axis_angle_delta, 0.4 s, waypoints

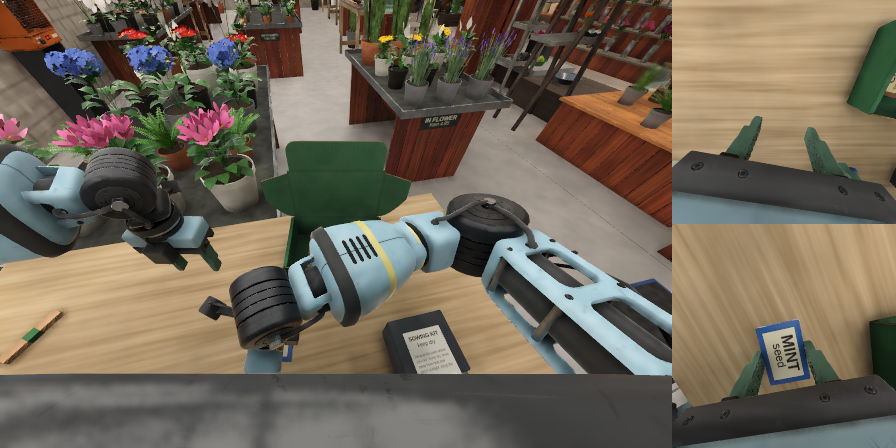R 269 119 83, 1 18 -98, 100 1 2, 54. L 400 278 151, 1 0 -100, -1 -100 -1, 60. Base. Head 0 50. Camera 172 0 548, 64 0 -77, 0 -100 0

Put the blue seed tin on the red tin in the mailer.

right position: 6.5 -4.1 2.7; rotation: 0.00 0.00 -1.00 26.0; gripper: 4.4
left position: 0.0 0.1 0.0
